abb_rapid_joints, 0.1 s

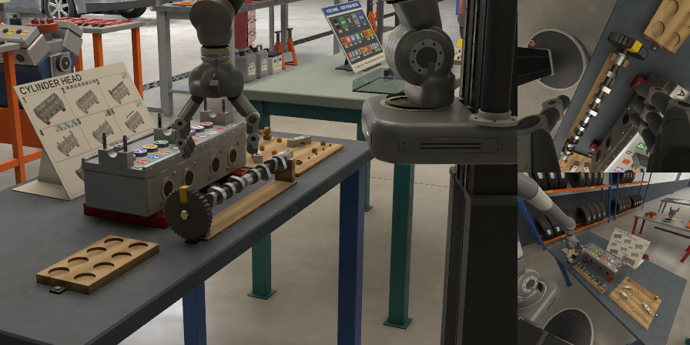R joints -6 14 -6 127 -10 46 -14, 471 2 184, 0 0 -100, 100 -1 0, 110, tips 0 -72 176, 30 63 178, 0 62 178, -30 61 178. Torso joints 806. Base. Camera 327 1646 614, 3 -96 -29, -100 -3 -1
MoveAbsJ [-5.5,13.8,-5.8,126.7,-9.6,46.1,-13.5], vmax, fine, tool0;
g_MoveTo 110.4;
Set_thumb [0.0,-72.1,176.5];
Set_index [30.3,63.2,178.3];
Set_middle [0.0,61.6,178.0];
Set_ring [-30.3,61.4,178.2];
Set_torso [806.4];
Set_base [0.0,0.0,0.0];

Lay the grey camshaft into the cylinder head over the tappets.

MoveAbsJ [-5.2,13.6,-7.9,127.5,-8.6,45.5,-7.0], vmax, fine, tool0;
g_MoveTo 92.9;
Set_thumb [0.0,-64.1,175.5];
Set_index [30.3,52.2,178.3];
Set_middle [0.0,49.6,178.0];
Set_ring [-30.3,49.4,178.2];
